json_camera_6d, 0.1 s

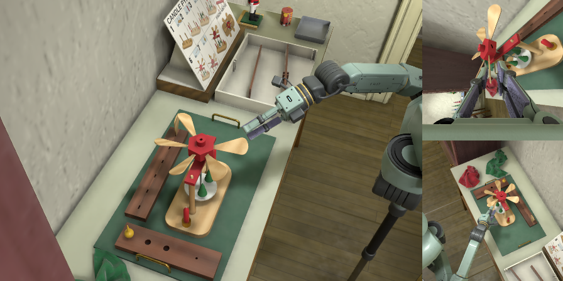R 103 -31 1177, -84 54 7, 22 23 95, 19. Base. Camera 1910, 3 -66 -75
{"arm": {"position": [0.103, -0.031, 1.177], "rotation": [-0.491, -0.813, 0.314, 0.225, 0.230, 0.947], "gripper": 0.019}, "base": [0.000, 0.000, 0.000]}

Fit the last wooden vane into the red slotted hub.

{"arm": {"position": [0.097, -0.049, 1.191], "rotation": [-0.460, -0.783, 0.419, 0.356, 0.269, 0.895], "gripper": 0.019}, "base": [0.000, 0.000, 0.000]}
